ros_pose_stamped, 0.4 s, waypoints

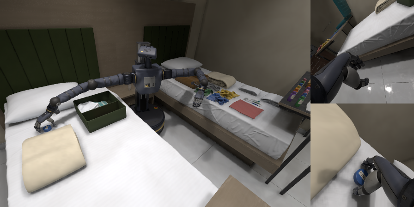R 333 -919 596, 2 -4 -100, 34 -94 5, 78, tips 15 0 124, 21 93 126, 4 94 125, -13 94 122, -28 95 107. L 530 290 701, 11 -13 -98, -62 76 -17, 40, tips 15 -19 124, 21 -75 125, 4 -74 125, -12 -75 121, -27 -77 109. Base. Camera 1386 -524 1437, -75 36 -56, 39 92 7
right_pose: {position: {x: 0.3330, y: -0.9187, z: 0.5959}, orientation: {x: 0.985, y: 0.172, z: 0.005, w: 0.023}}
right_gripper: {position: 0.0782}
right_thumb: {thumb_x: 0.0152, thumb_y: 0.0003, thumb_z: 0.1243}
right_index: {index_x: 0.0210, index_y: 0.0934, index_z: 0.1259}
right_middle: {middle_x: 0.0039, middle_y: 0.0936, middle_z: 0.1254}
right_ring: {ring_x: -0.0125, ring_y: 0.0944, ring_z: 0.1220}
right_little: {little_x: -0.0275, little_y: 0.0950, little_z: 0.1070}
left_pose: {position: {x: 0.5304, y: 0.2895, z: 0.7014}, orientation: {x: -0.335, y: 0.938, z: -0.082, w: 0.031}}
left_gripper: {position: 0.0403}
left_thumb: {thumb_x: 0.0150, thumb_y: -0.0193, thumb_z: 0.1243}
left_index: {index_x: 0.0209, index_y: -0.0747, index_z: 0.1254}
left_middle: {middle_x: 0.0038, middle_y: -0.0745, middle_z: 0.1251}
left_ring: {ring_x: -0.0122, ring_y: -0.0747, ring_z: 0.1214}
left_little: {little_x: -0.0271, little_y: -0.0767, little_z: 0.1094}
base: {forward: 0.0000, left: 0.0000, turn_left: 0.000}

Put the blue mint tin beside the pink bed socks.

right_pose: {position: {x: 0.3329, y: -0.9188, z: 0.5935}, orientation: {x: 0.985, y: 0.171, z: 0.005, w: 0.023}}
right_gripper: {position: 0.0722}
right_thumb: {thumb_x: 0.0152, thumb_y: 0.0063, thumb_z: 0.1243}
right_index: {index_x: 0.0210, index_y: 0.0904, index_z: 0.1259}
right_middle: {middle_x: 0.0039, middle_y: 0.0886, middle_z: 0.1254}
right_ring: {ring_x: -0.0126, ring_y: 0.0904, ring_z: 0.1220}
right_little: {little_x: -0.0275, little_y: 0.0910, little_z: 0.1090}
left_gripper: {position: 0.0400}
left_thumb: {thumb_x: 0.0150, thumb_y: -0.0194, thumb_z: 0.1244}
left_index: {index_x: 0.0205, index_y: -0.0754, index_z: 0.1255}
left_middle: {middle_x: 0.0038, middle_y: -0.0752, middle_z: 0.1252}
left_ring: {ring_x: -0.0121, ring_y: -0.0747, ring_z: 0.1214}
left_little: {little_x: -0.0271, little_y: -0.0769, little_z: 0.1094}
